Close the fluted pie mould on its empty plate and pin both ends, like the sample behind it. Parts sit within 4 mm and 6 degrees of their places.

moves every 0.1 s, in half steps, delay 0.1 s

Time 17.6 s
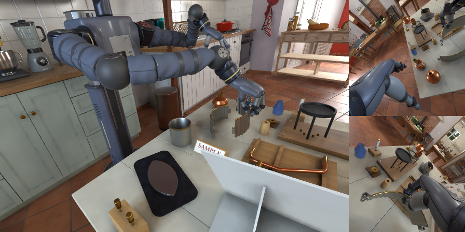C527 R559568385507600498595493468000t515540624i523552626m506553624r490542556l478542551e454520364 L550536484500600500413500549096t515512623i521394624m504394625r488393622l472396602e524524568

R431492422501474502500e419492441
R425496428500472500500e416490446
R420498432500472500500e410494452
R414502438501472502500e411498460
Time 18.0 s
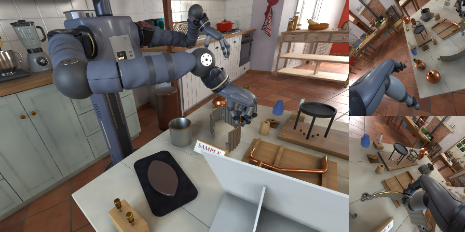C527 R543567369507600499599493488000t515540624i523552626m506553624r490542556l478542551e435519352 L550536484500600500413500549096t515512623i521394624m504394625r488393622l472396602e524524568

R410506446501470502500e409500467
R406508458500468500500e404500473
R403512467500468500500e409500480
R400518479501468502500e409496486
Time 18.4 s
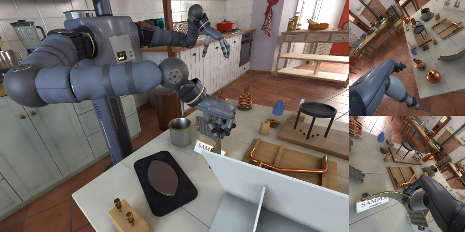C527 R523568358507600500599493511000t515540624i523552626m506553624r490542556l478542551e414519346 L550536484500600500413500549096t515512623i521394624m504394625r488393622l472396602e524524568

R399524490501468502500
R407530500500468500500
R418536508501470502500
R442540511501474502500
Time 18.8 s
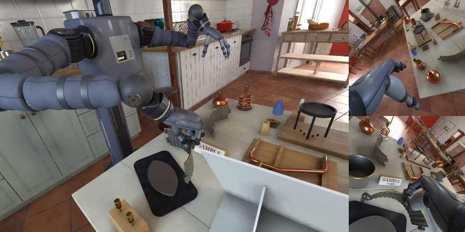C527 R502574356507600502594493534000t515540624i523552625m506553625r490542556l478542551e397519345 L549536484500600500413500549096t515512623i521394624m504394625r488393622l472396602e524524568

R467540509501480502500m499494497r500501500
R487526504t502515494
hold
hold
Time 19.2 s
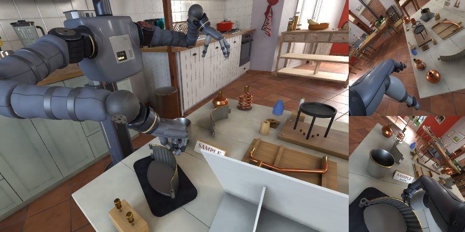C527 R496580358506600502589494545000t515545623i523551625m506551624r490543556l478542551e395520346 L550536484500600500413500549096t515512623i521394624m504394625r488393622l472396602e524524568

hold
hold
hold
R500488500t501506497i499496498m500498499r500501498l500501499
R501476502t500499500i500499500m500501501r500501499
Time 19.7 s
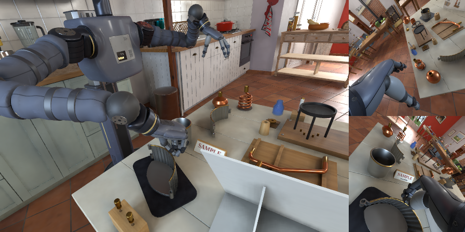C527 R495580357505600503589494545000t515545623i523551625m505551624r490543556l478542551e395520346 L550536484500600500413500549096t515512623i521394624m504394625r488393622l472396602e524524568

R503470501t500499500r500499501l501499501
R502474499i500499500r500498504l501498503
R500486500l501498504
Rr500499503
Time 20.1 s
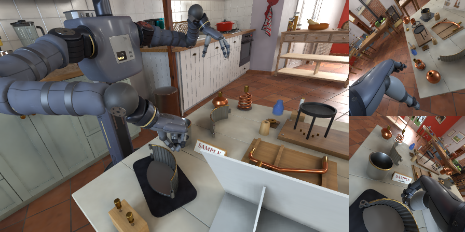C527 R496575357505600502589494545000t515543623i524552626m505552625r490542557l478541552e395519345 L549536484500600500413500549096t515512623i521394624m504394625r488393622l472396602e524524568

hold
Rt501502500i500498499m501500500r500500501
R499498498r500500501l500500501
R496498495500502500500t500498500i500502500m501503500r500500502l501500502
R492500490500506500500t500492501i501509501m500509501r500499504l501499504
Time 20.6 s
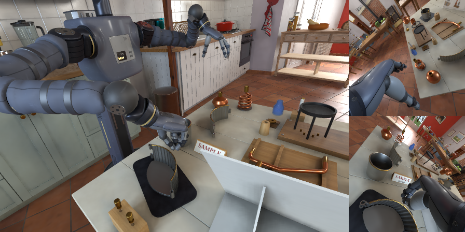C527 R496575357505600503589494545000t515543624i524551625m506552625r490541560l478540554e394519345 L549536484500600500413500549096t515512623i521394624m504394625r488393622l472396602e524524568

R489500487500508500500t500487501i500512501m500512501r500499505l500499504
R491500486500506500500i500510500r500498503l500499504
Rt500493500m500505500r500500502l500500502
Rr500500501
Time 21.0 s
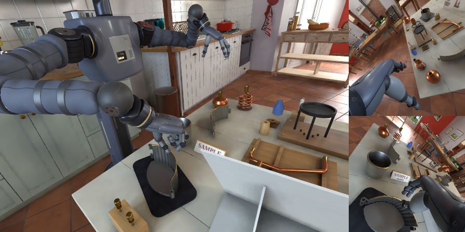C527 R494574355505600502591494540018t515531625i524563626m506564626r490540565l479539559e392518346 L549536484500600500413500549096t515512623i521394624m504394625r488393622l472396602e524524568

R498500501
hold
R500502500
R500514500
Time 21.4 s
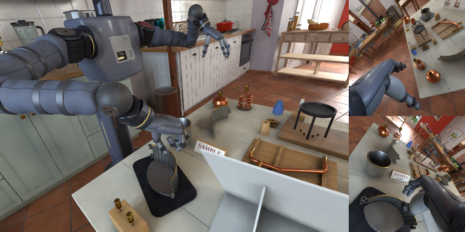C527 R494575355505600502591494540020t515529624i524564625m506565625r490540566l479539560e392518346 L549536484500600500413500549096t515512623i521394624m504394625r488393622l472396602e524524568

R500528500
R500534500
R500534500
R500534500
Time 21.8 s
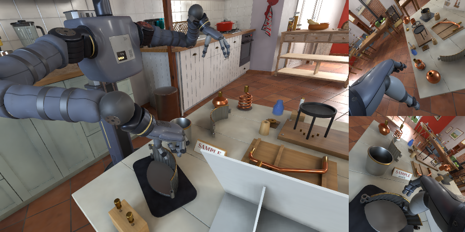C527 R494582355505600502591494540020t515529624i524564625m506565625r490540566l479539560e393520346 L549536484500600500413500549096t515512623i521394624m504394625r488393622l472396602e524524568

R500528500
R501516502
hold
R500500500
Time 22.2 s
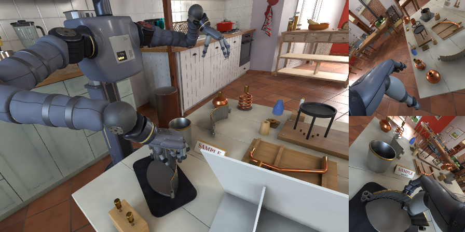C527 R494586355505600502591494540020t515529624i524564625m506565625r490540566l479539560e393522346 L549536484500600500413500549096t515512623i521394624m504394625r488393622l472396602e524524568

hold
Rt500505500i500495500m500495500
Rt500506500
Ri500494500m500494500
Rt500505500i500494500m500494500
Rt500504500i500494500m500494500
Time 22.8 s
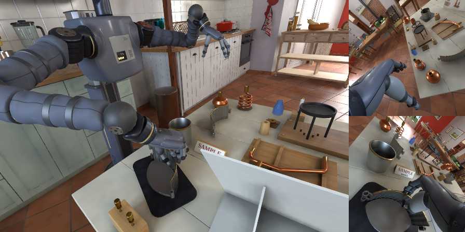C527 R494586355505600502591494540009t515534624i524558626m506559626r490540566l479539560e393522346 L549536484500600500413500549096t515512623i521394624m504394625r488393622l472396602e524524568

Rt500505500i499494500m500494500
Rt500505500i499495500m500494500
Rt500505500i500498500
Rt500504498i499496498m500497498
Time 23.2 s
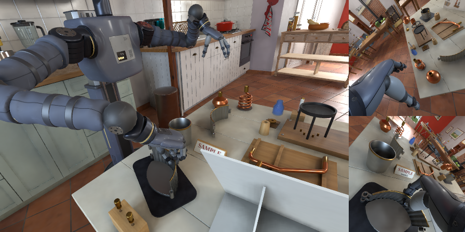C527 R494585355505600502591494540000t515538625i524553627m507553627r490540566l479539560e393522346 L549536484500600500413500549096t515512623i521394624m504394625r488393622l472396602e524524568

Rt501511495i498493497m499495496r500500498l500500498
Rt502518493i497490496m499492495r500500497l501500497
Rt502519492m499492495r500500497
Rr500500497l501501497
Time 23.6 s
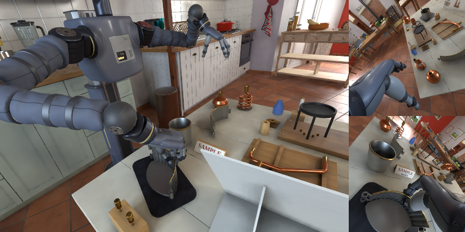C527 R494586355505600502591494540000t515540624i523552626m507552625r490540563l479539558e393522346 L549536484500600500413500549096t515512623i521394624m504394625r488393622l472396602e524524568

Rt502518493r500500497
Ri498490496r500500497l500500498
Rr500500497l500500498
hold
Rr500501498l500501498
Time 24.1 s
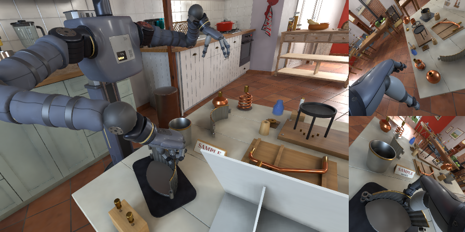C527 R494586355505600502591494540000t515540624i524552626m507552625r490540559l479540554e393522346 L549536484500600500413500549096t515512623i521394624m504394625r488393622l472396602e524524568

hold
R499500504500496500500
R500500506500494500500m499492496r499501499l500501498
R499500504500496500500
R499500504501496502500
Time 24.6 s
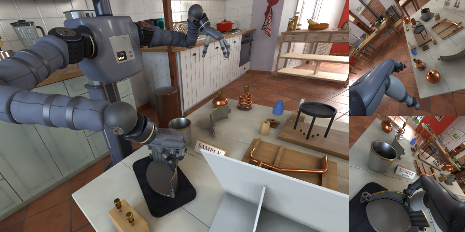C527 R494586355505600502590494543000t515540624i524552626m507552625r490541557l478541552e394522346 L549536484500600500413500549096t515512623i521394624m504394625r488393622l472396602e524524568

R499500504501494502500r500501499
R499500503
R496500501500498500500
hold
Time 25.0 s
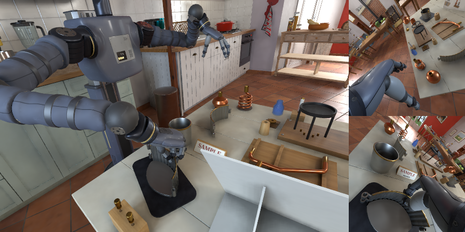C527 R494586356504600503589495545000t515540624i524552626m507552625r490542556l478542551e394522346 L550536484500600500413500549096t515512623i521394624m504394625r488393622l472396602e524524568

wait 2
Rt501513495i498493497m499494497r500501500
Rt500505499i499498499m500498499
Rt500499500i500501500m500501500r500499500
Rt500498500i500502500m500502500r500499500
Rt500497500i500503500m500503500
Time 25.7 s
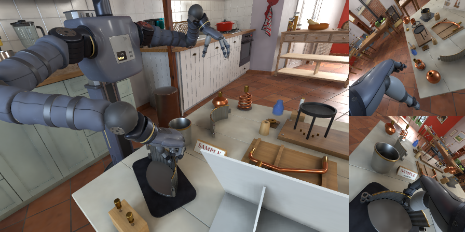C527 R493586356504600503589495546001t515538624i524553626m507554625r490542556l478542551e394522346 L549536484500600500413500549096t515512623i521394624m504394625r488393622l472396602e524524568

Rt500496500i500504500m500504500
Rt500493500i500508500m500508500r500500503l500499504
Rt500496500r500499504l500499503
Rm500504500r500499507l501498505
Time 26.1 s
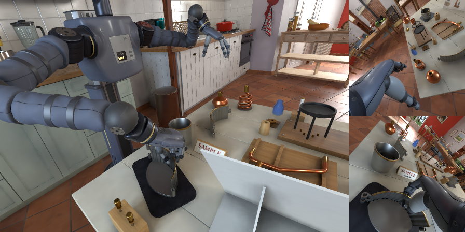C527 R493586356504600503589495546014t515532624i523560626m506561625r490541559l478541553e394522346 L549536484500600500413500549096t515512623i521394624m504394625r488393622l472396602e524524568

Rl500500503
Rr500499504l500500503
Rr500500502l500500502
Rr500500502
Rl500500501
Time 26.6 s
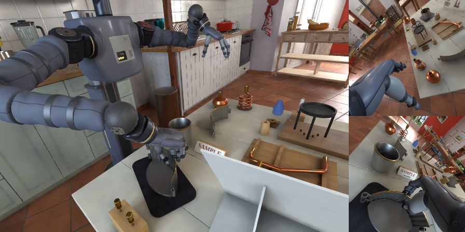C527 R493586356504600503589495546015t515532624i523562626m507562625r490540566l478540558e394522346 L549536484500600500413500549096t515512623i521394624m504394625r488393622l472396602e524524568

Rl500500501
R500496500t500497500i500503500m500503500
R500472500e497484497
R503444501500502500500l501500501e494474496
R511430515500512500500
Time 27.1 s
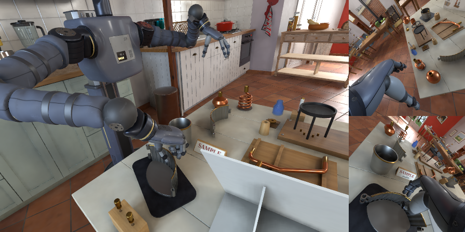C527 R493580356504600503589495545020t515529624i523565626m507565625r490540566l478540559e393519346 L550536484500600500413500549096t515512623i521394624m504394625r488393622l472396602e524524568

R523428530501524497500l501499501
R537442549501530497500
R551460563501534497500
R557474574501534497500
